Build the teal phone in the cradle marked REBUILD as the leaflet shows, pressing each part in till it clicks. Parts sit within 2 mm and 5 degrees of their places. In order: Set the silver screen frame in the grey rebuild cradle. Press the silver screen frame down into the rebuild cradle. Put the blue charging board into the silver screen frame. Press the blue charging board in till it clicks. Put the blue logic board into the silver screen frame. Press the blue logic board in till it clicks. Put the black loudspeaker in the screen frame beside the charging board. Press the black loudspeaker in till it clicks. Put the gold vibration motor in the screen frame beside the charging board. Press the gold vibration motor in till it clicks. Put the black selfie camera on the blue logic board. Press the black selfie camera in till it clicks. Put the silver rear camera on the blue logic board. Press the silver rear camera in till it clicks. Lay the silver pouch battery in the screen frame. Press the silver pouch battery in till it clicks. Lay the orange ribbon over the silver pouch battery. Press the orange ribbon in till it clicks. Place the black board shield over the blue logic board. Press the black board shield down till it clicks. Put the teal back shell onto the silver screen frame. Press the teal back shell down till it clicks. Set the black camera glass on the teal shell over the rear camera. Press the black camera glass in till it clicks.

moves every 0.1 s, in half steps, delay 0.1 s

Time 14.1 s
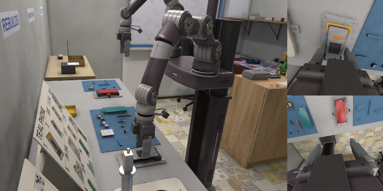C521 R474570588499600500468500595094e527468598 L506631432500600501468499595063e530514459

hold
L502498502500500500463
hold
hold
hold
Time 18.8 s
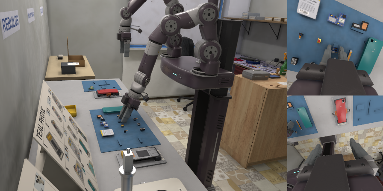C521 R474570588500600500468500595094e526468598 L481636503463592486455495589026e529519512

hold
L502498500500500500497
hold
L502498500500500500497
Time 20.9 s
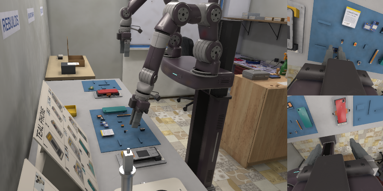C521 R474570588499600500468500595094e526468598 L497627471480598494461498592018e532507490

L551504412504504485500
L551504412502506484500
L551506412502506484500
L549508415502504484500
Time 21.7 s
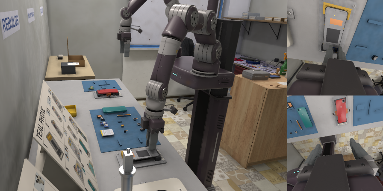C521 R474569587499600500468500595094e527468598 L514629437499600500467499595018e534509462

hold
hold
hold
hold
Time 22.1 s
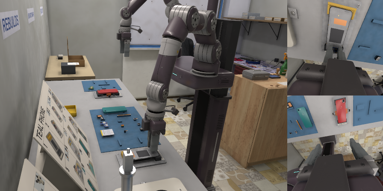C521 R474570588499600500468500595094e527468598 L515629436500600500468500595018e535510461

L500508500
L498514500
L500512502
L500508502
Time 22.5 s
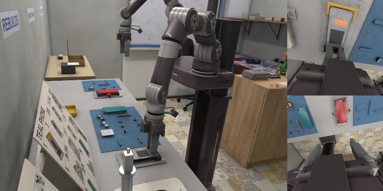C521 R474570588499600500468500595094e527468598 L515631435500600500467500595018e534511460

hold
L502500502500500500505
hold
hold
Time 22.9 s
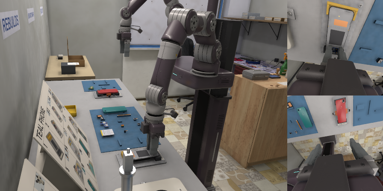C521 R474570588499600500468500595094e527468598 L515632435500600500467500595023e534512460

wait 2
L502494502
L499488504
L490488514
L481494523
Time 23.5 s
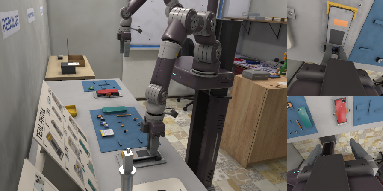C521 R474570587500600500468500595094e526468598 L515631436500600500467500595023e534512460

L484500518
L495506509
L502512502
L504516501
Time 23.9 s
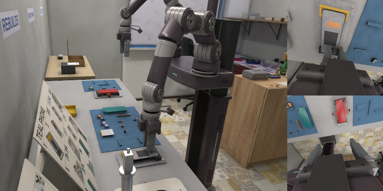C521 R473570588500600500468500595094e527468598 L512632439501600500467500595023e532512462

L502514502
hold
L502508502
L502502500
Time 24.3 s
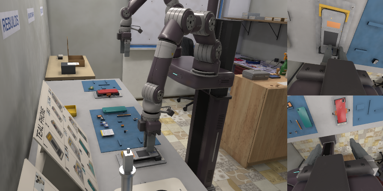C521 R474570588499600500468500595094e526468598 L512632439501600499467501595023e531512462

L502500500
hold
hold
L502490502
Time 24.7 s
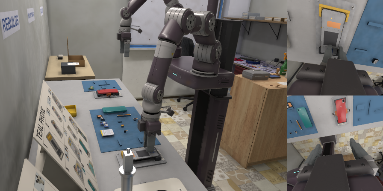C521 R474570588500600500468500595094e526468598 L512632439501600500468500595023e532512462

L499480504
L483480523
L464486545500500500537
L446490564
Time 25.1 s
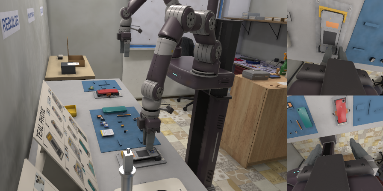C521 R474569587499600500468500595094e527468598 L510629441500600500467500595023e531510464

L438492575
L434494580502500502500
L432496582
L434498582
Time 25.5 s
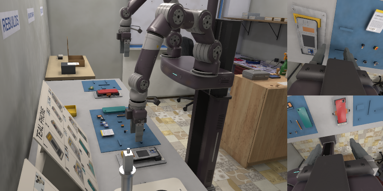C521 R473570588500600500468500595094e527468598 L497628456501600500467501595060e523508474

L432500582
L432500580
L432502580
L432506580
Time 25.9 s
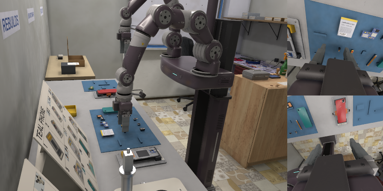C521 R474570588499600500468500595094e527468598 L483628473501600500467501595060e514510487

L436506575
L444506566
L460506550
L479502527
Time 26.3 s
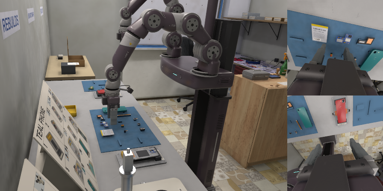C521 R473570588499600500468500595094e527468598 L469630489501600500467501595060e507515498

hold
L500498500
hold
L500502500
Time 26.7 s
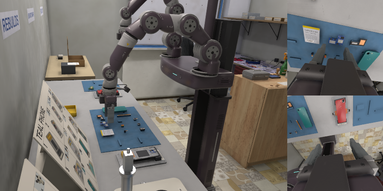C521 R474570588499600500468500595094e527468598 L466630493501600500467500595060e506516500

L500518500
L500532500
L502526500
L502514500
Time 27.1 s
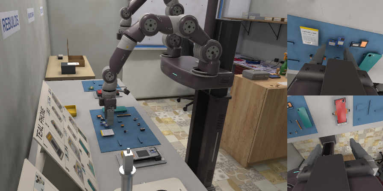C521 R474570588500600500468500595094e527468598 L466634493501600500468500595060e505520499

L502504500
hold
hold
L500500500500500500489
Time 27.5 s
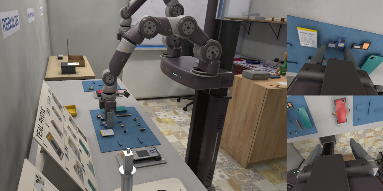C521 R474570588500600500468500595094e527468598 L466636493500600500467500595060e505521499

hold
L502498500
L502498500500500500496
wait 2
L502496500
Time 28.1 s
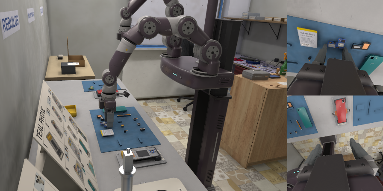C521 R473570588500600500468500595094e527468598 L466636493501600500468500595051e504521499

L502486502
L504476497
L515468478
L528468454
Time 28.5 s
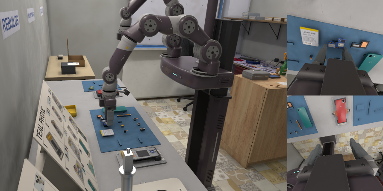C521 R473570588500600500468500595094e527468598 L466633492500600500468500595051e505519499

L541472430
L549482415
L554488406
L554492406
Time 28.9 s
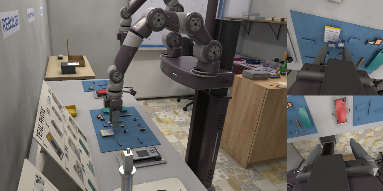C521 R474570588500600500468500595094e527468598 L475628476500600501467499595051e511513490

L553496404
L556500406
L556500406
L556502406
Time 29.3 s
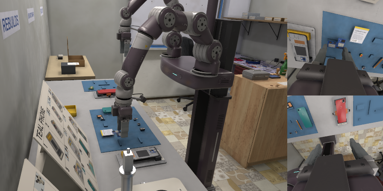C521 R474570588500600500468500595094e527468598 L486627455500600501468499595051e518512477

L554504406
L552506410
L544506423
L535504443
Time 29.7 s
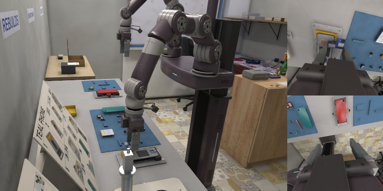C521 R474570588500600500468500595094e527468598 L497629436500600502467498595051e525514465

L520502469
hold
hold
L500498502498500500500
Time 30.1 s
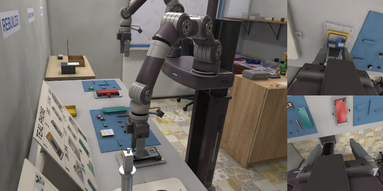C521 R474569587499600500468500595094e527468598 L501629430500600501468499595051e528516460

L500498502
hold
hold
L500506502
L498514502
